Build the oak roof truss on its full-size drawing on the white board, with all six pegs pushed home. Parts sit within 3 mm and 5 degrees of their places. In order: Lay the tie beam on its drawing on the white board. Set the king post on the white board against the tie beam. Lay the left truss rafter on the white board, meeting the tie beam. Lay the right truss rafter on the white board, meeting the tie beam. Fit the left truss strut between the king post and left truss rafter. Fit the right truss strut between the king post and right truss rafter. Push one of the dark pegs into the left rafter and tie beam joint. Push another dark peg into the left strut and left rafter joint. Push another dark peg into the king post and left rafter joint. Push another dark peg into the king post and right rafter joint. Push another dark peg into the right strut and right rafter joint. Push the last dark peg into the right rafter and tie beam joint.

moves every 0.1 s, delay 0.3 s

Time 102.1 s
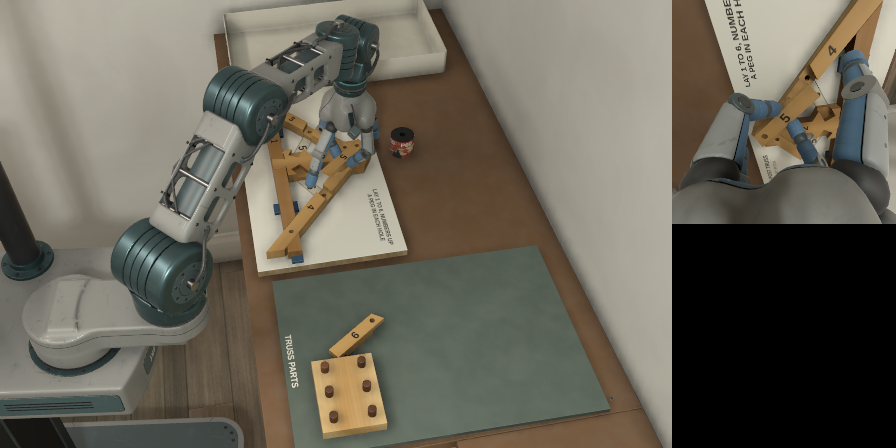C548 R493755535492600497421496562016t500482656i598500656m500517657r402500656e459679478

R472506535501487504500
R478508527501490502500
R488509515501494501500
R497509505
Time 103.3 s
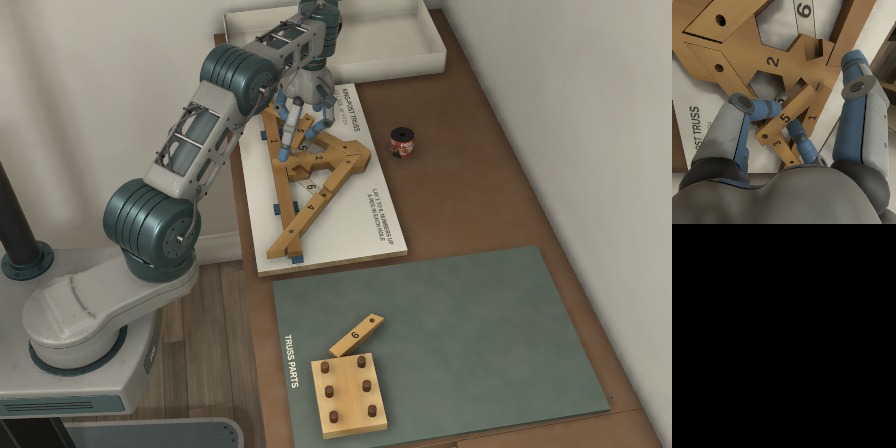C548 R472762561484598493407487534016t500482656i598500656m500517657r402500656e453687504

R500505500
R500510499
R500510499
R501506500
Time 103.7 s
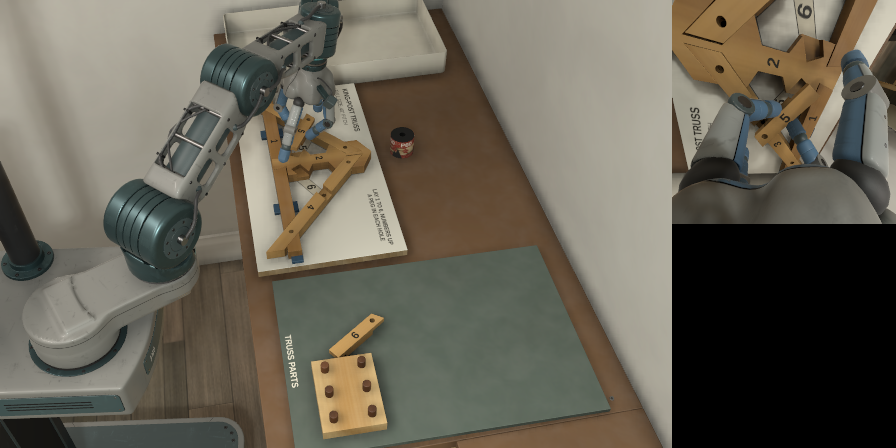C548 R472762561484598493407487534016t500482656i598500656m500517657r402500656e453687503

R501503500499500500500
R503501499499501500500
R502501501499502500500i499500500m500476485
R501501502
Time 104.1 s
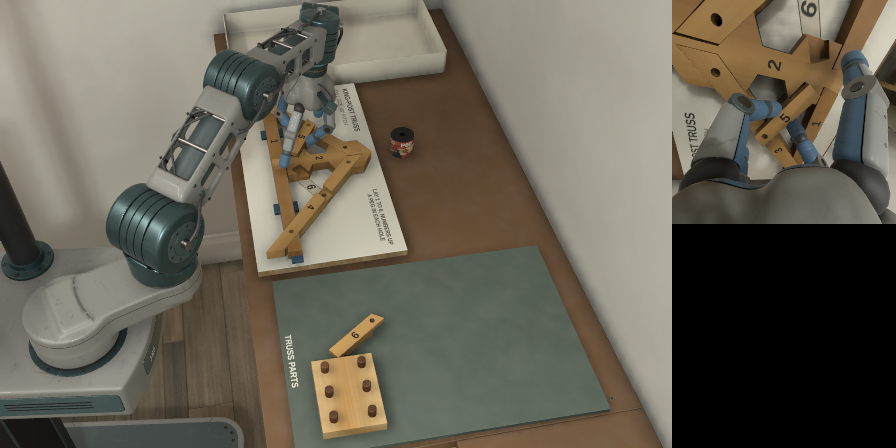C548 R472766561484598493407487534016t500482656i598500656m500517657r402500656e454690503

R500501502
R500501501501499500500
R501501500502497500500
R501502500502495499500
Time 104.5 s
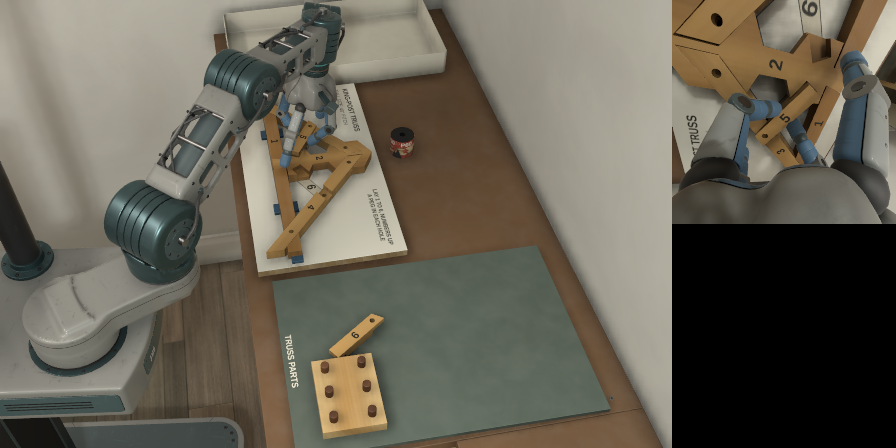C548 R473766561484598492407488535016t500482656i597500656m500517657r402500656e454690504

R501503500500497497500
R500503499499500494500
R499504499499502493500
R497504499500503493500
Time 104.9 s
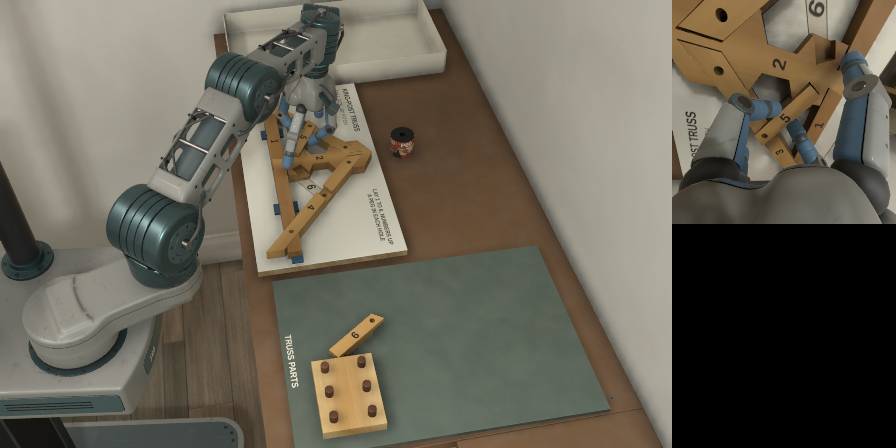C548 R473767561485599493406488531016t500482656i597500656m500517657r402500656e454691503

R496503499
Re498509496
hold
hold
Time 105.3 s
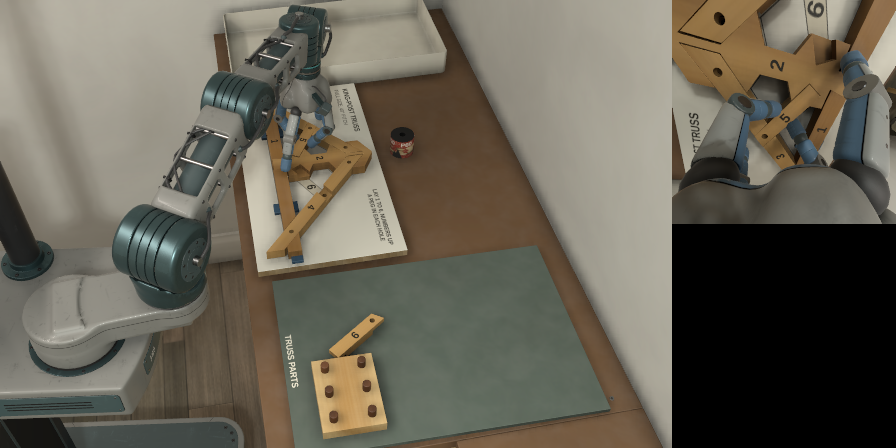C548 R473768561494599492406497534016t500482656i598500655m500517657r402500656e452697500

hold
Rt500507497m500487493
Rt500501500i501500500m500501500
Rt500498500i499500500m500502500
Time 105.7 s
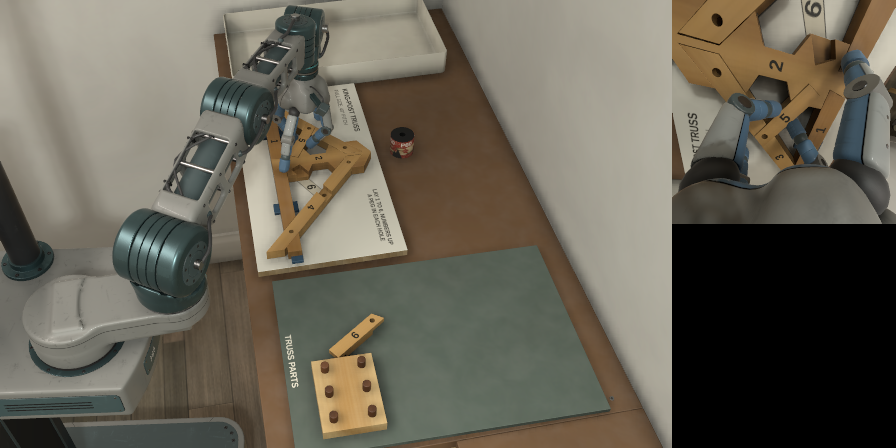C548 R472768561494599492406498534016t500482656i598500655m500517657r402500656e451699499

Rt500496500i499500500m500504500
Rt500493500i506500497m500507500r494500497
Rt500492500i512500494m500507500r482500490
Rt500495500i522500486r484500491
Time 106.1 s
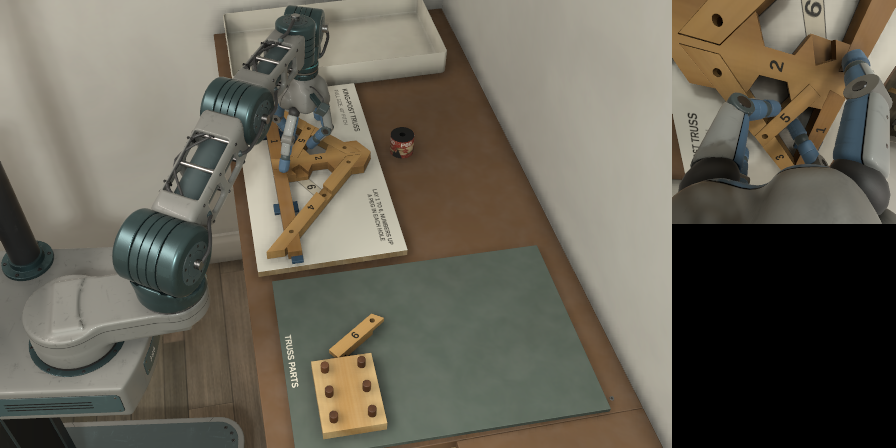C548 R472768561494599492406497534020t500481657i599500655m500520657r402500656e451699499

Rt500498500i517500489r481500486
Rt500500501i514500489r489500491
Rr490500492
hold
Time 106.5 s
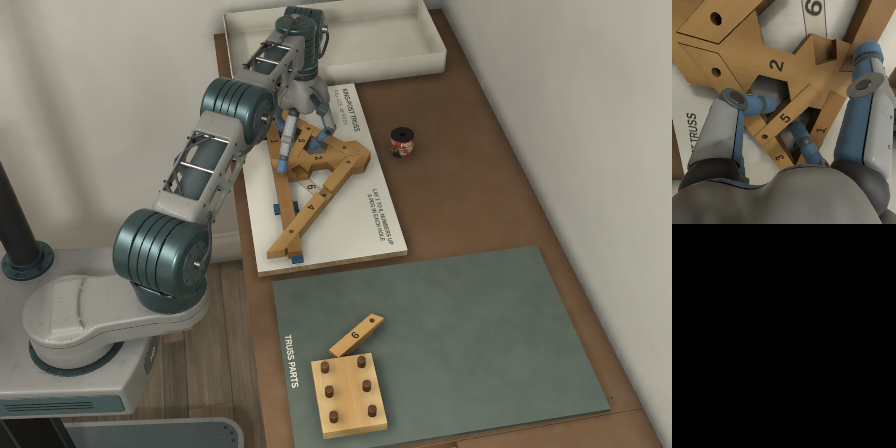C548 R472768561494599492406497534034t500473657i613500647m500526657r388500648e451699499

Ri502500498
hold
R500498500
R500489500
R500482500
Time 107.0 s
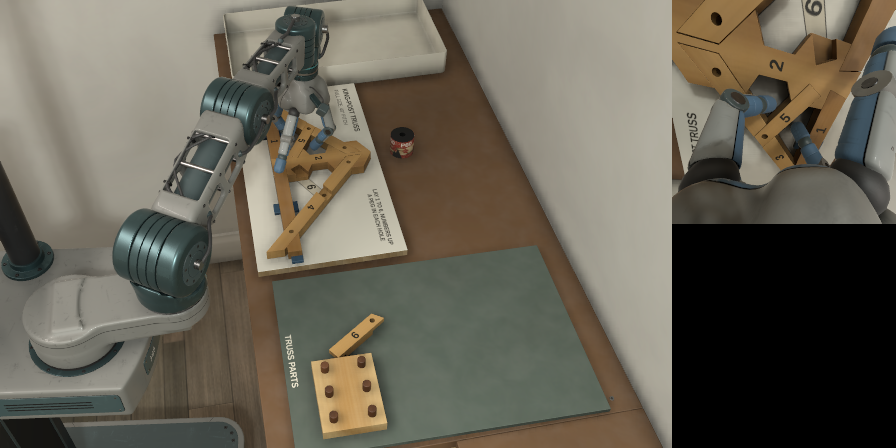C548 R472768561494600492406497534035t500473658i623500639m500527657r376500638e451699499

R500485500e497485500
Re495485501
Re492482502
R500500500500500499500e492482505
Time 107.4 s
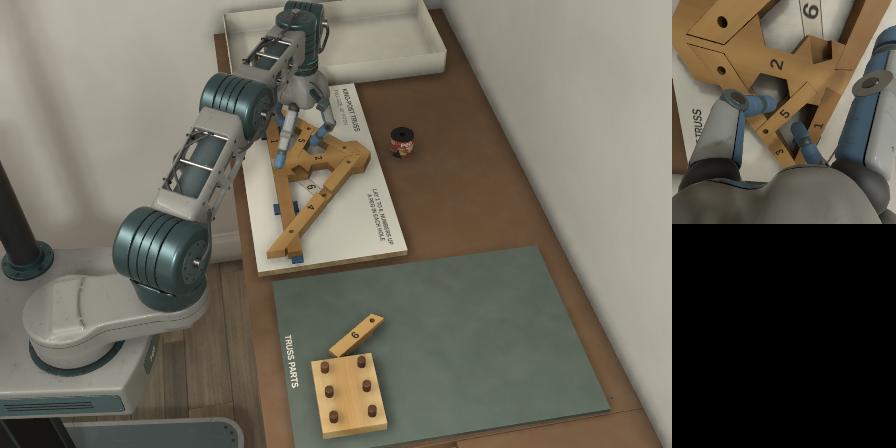C548 R472764561494600492406497534035t500473658i624500638m500527657r376500638e451696499

R500499499e491479505
R500486495504501497500m500499500e491473490
R502471490508503494500
R503466481512504491500
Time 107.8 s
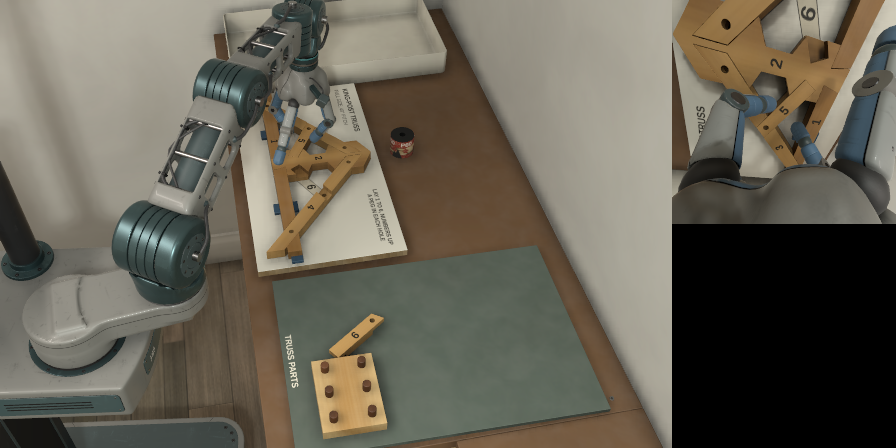C548 R472763561494600492406497534035t500473658i624500638m500527657r376500638e449690500

R504471475514503490500
R505479470514503489500
R506483467514503488500
R505488466514503488500
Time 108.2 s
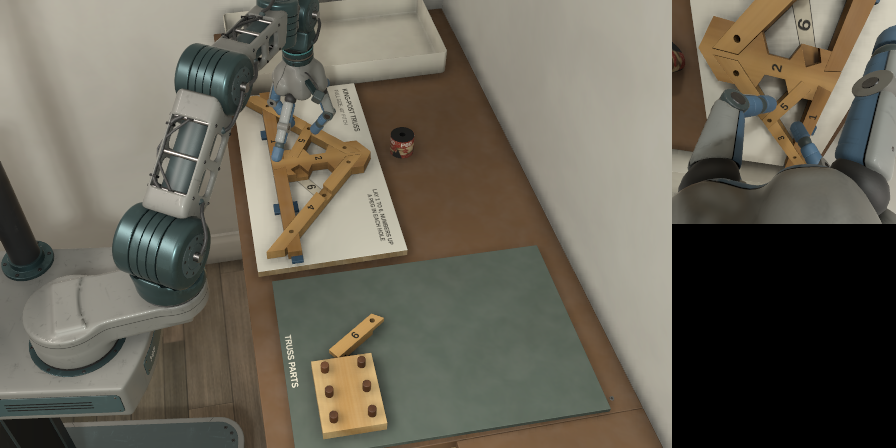C548 R473754557502600502407501537034t500473658i624500638m500526657r376500638e445677490

R505491465514503488500
R507494462513504488500
R508495459511504488500
R509497454507505491500
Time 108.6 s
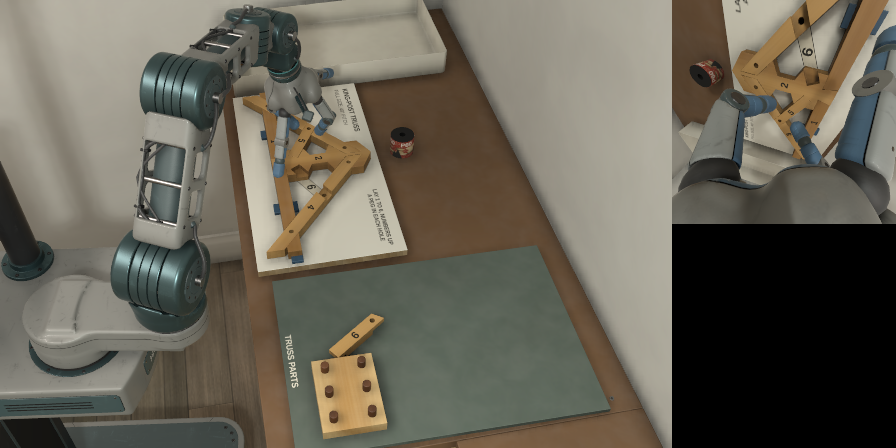C548 R476746545520595523410509542034t500473658i624500638m500526657r376500638e438664465

R510498450502505494500
R511500448499506497500
R512500448498506498500
R512500447497506498500
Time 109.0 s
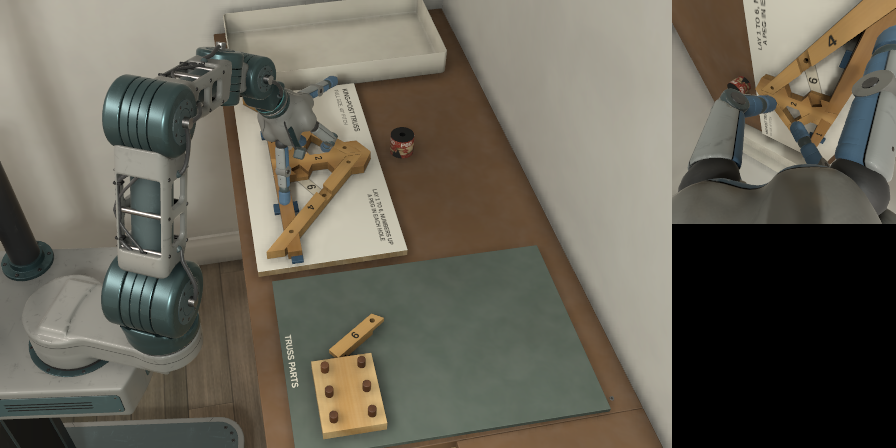C548 R479744530535586536414515548034t500473658i624500638m500526657r376500638e432658443

R512500447496506499500
R511501448495506500500
R511501448494506500500
R512501448493506500500
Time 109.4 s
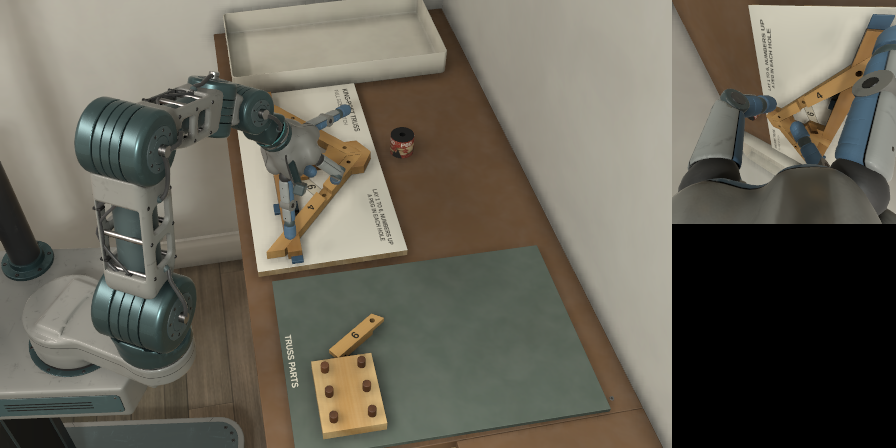C548 R485743505544584531420521556034t500473658i624500638m500526657r376500638e428655428

R512501448493507501500
R512503449493507503500
R512504450492506506500
R511505456491506510500
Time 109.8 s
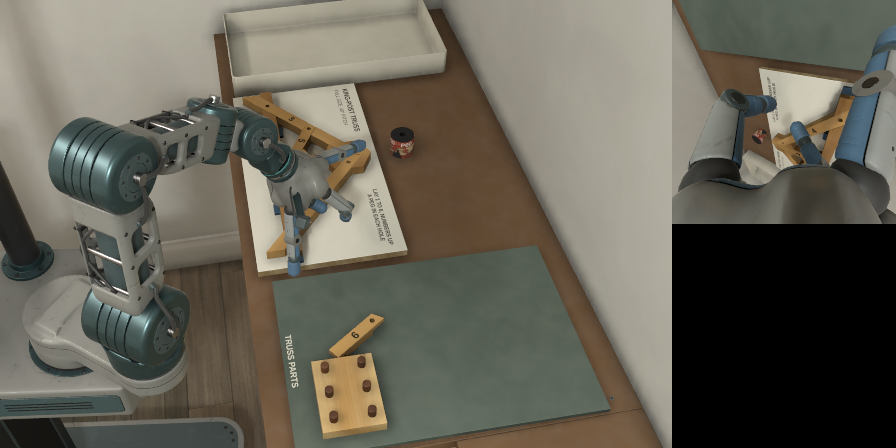C548 R489744482546586521425526561034t500473658i624500638m500526657r376500638e424654417

R510506463491505514500
R510508467493504517500
R510510467494504518500
R509514468495504518500
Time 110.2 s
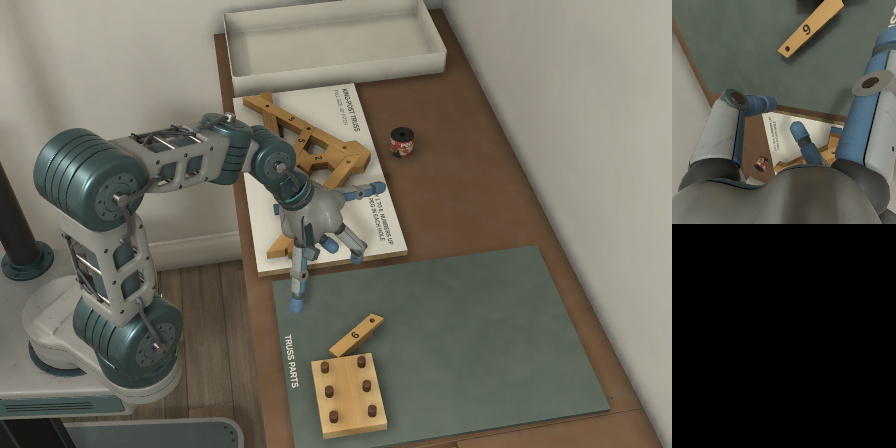C548 R494745461540591507428526565034t500473658i624500638m500526657r376500638e422654412

R508518471495504517500
R507521477497504516500
R505522484498503513500
R503519491499502509500
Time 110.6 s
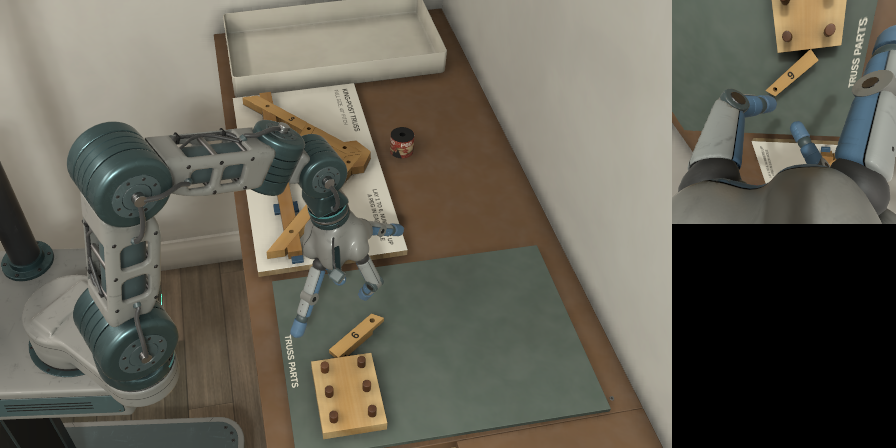C548 R497749449519598498427515566034t500473658i624500638m500526657r376500638e431655416

R501515497499502505500e515509502
R501510499
R500506499
R500503500500500500500
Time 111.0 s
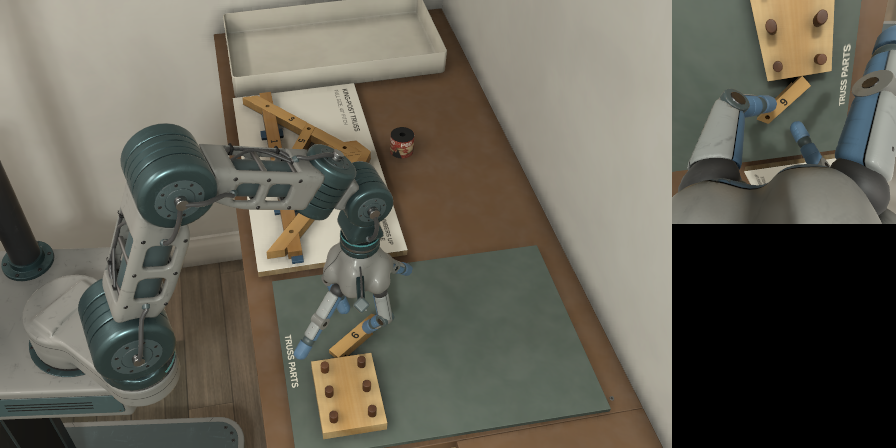C548 R499758440497600494428502569034t500473658i624500638m500526657r376500638e443659419

hold
hold
R500505501
R500510501
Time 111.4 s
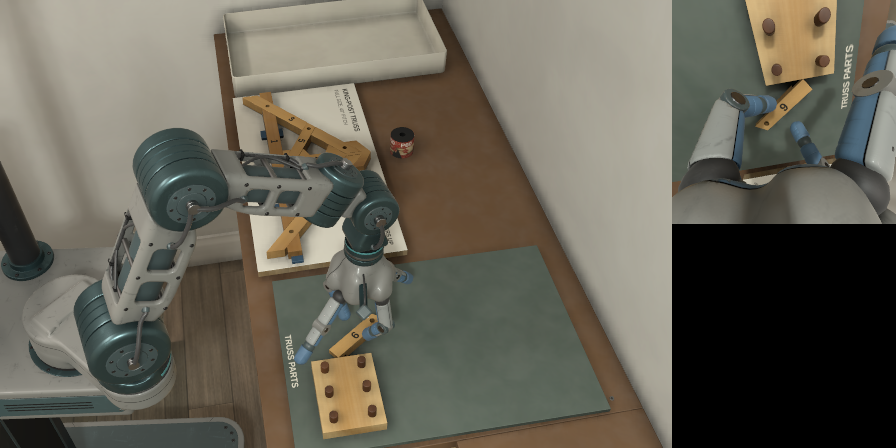C548 R499762439493600493429500570034t500473658i624500638m500526657r376500638e446661419

R500514500
R500514500
R500512500
R500509500t500501500
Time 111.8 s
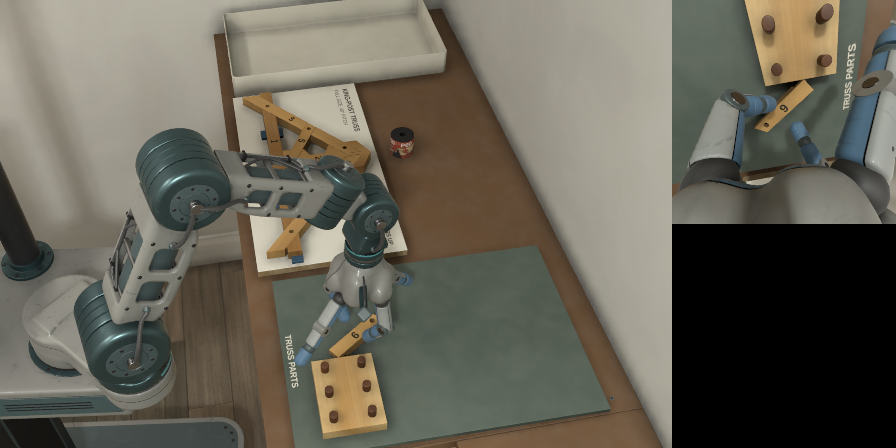C548 R499764439493600493429500570034t500473658i624500638m500526657r376500638e447662419

R499506500t500504498i499500501m500495498r501500501
R499503500t500501500i500500499m500501500r500500499
R500501500t500503498i499500500m500495498r501500501
Rt500506498i496500503m500491497r504500503
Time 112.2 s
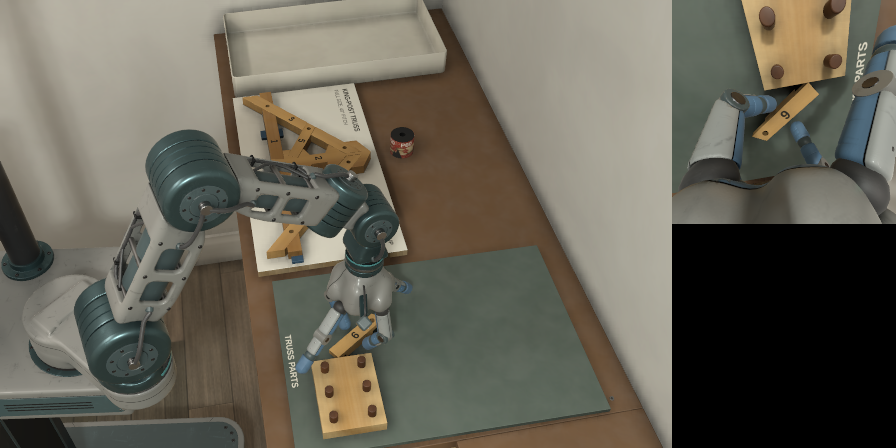C548 R499769439493600493429500570034t500473658i624500638m500526657r376500638e449663420

Rt500509501i501500499m500491501r499500499
Rt500503499i501500500m500495498r501500501
Rt500509495i498500502m500486492r504500504
Rt500516489i494500505m500475483r507500505
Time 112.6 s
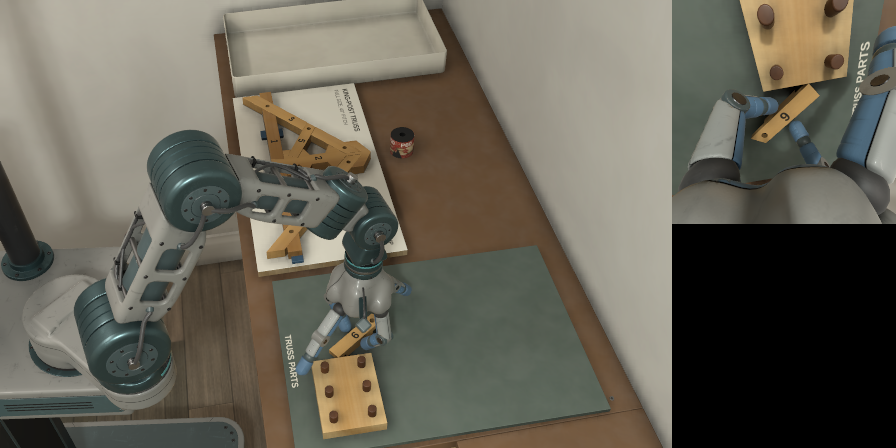C548 R499770439493600493429500570026t500477656i622500639m500522656r377500639e449663421

R500499500i493500506r507500505
R500497500t500516491i493500505m500476485r507500505
R500493500i493500505r507500505
R500488500i493500505r507500505
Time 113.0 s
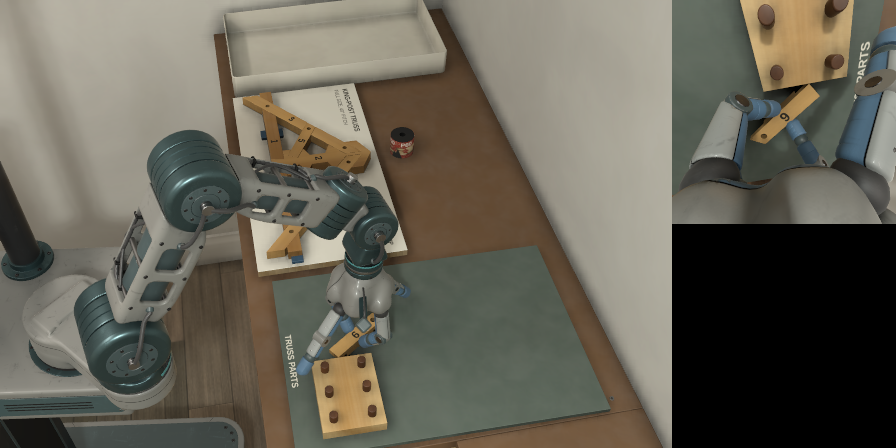C548 R499770439493600493429500570016t500481655i621500641m500517654r381500642e449663421

R500484500i493500505r507500505
R500481500t500516492i493500505r507500504
R500482500i493500504r507500504
R500486500i493500504r508500504
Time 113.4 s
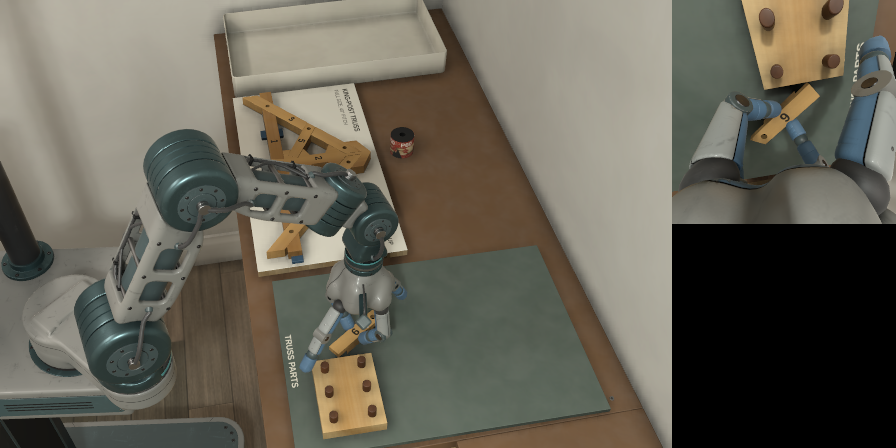C548 R499767439493600493429500570016t500482654i613500647m500517654r389500648e448662420

R500491500i493500504r508500504
Ri493500503
R500499500
hold
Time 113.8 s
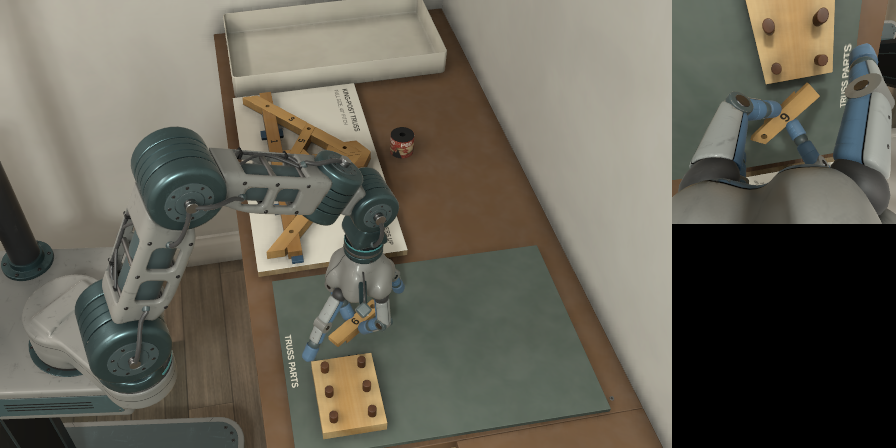C548 R499760439494600493429500570016t500482655i605500652m500517654r397500653e445660419

hold
R498496506500503500500
R497492513500508499500
R495491523500513499500
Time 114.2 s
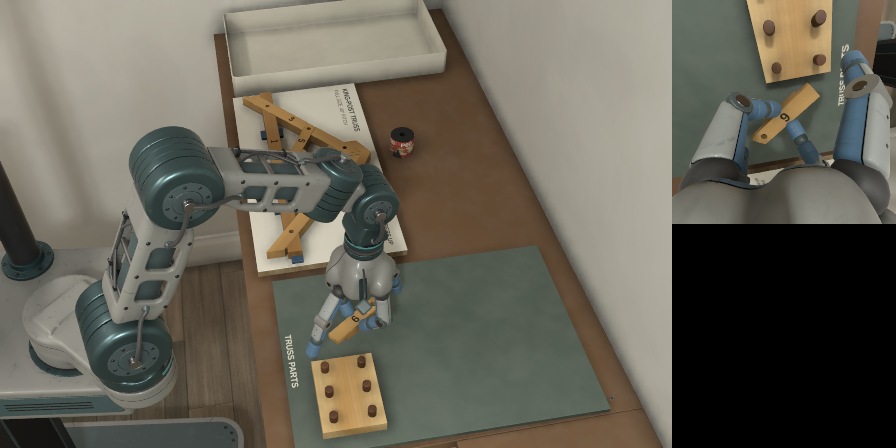C548 R499759439493600493429500570016t500482655i598500655m500517654r402500656e444660419

R493494531500516498500
R492496535500518498500
R491497536500519498500
R491498536501519498500
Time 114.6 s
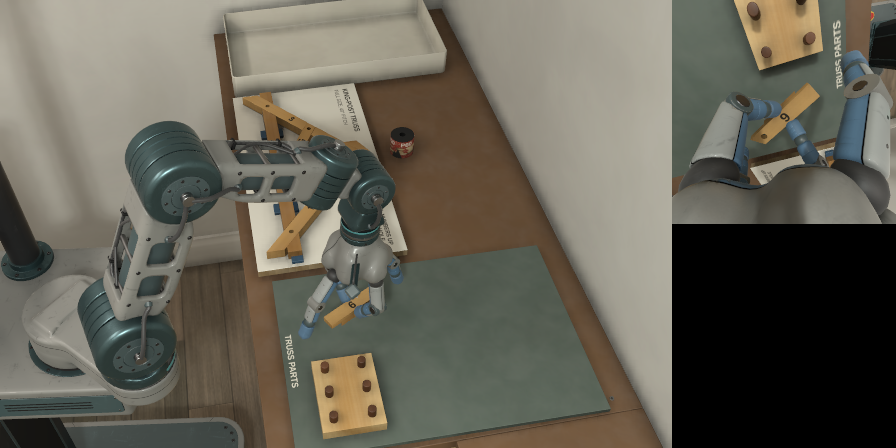C548 R497756446494600494439501580016t500482655i597500655m500517654r402500656e444660420

R491499537501518498500
R491499536501518498500
R491500536502519498500
R492500536502519498500
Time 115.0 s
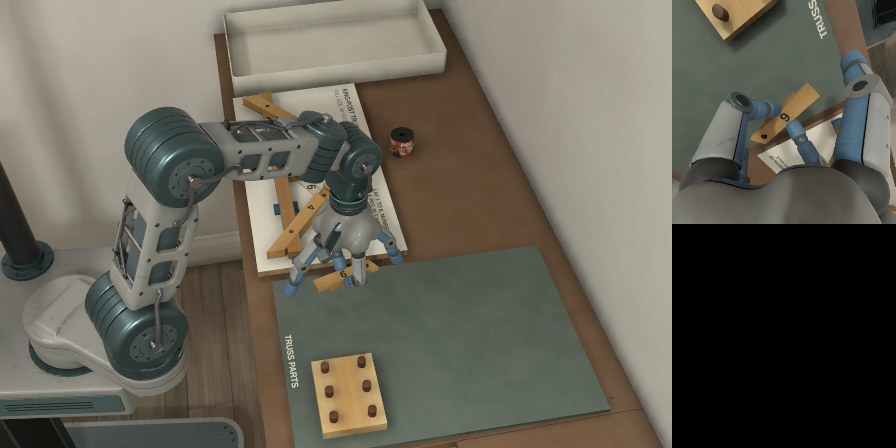C548 R494755462496600495464503593016t500482655i597500655m500517654r402500656e443659427

R492500536502519499500
R492500536502518500500
R492500535501518501500
R492500534501519503500
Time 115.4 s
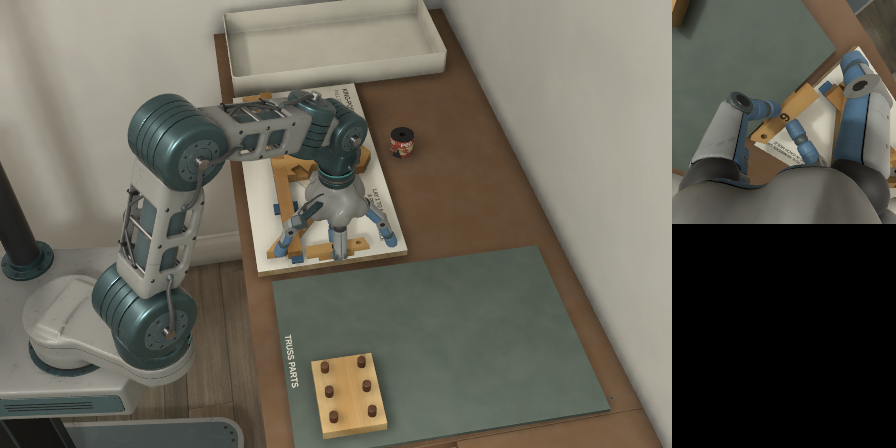C548 R490755475498600498487502599016t500482655i597500655m500517654r403500656e443659433

R492500534501519504500
R492500535501518504500e509508520
R492500536500518504500e510509522
R492501536500518505500
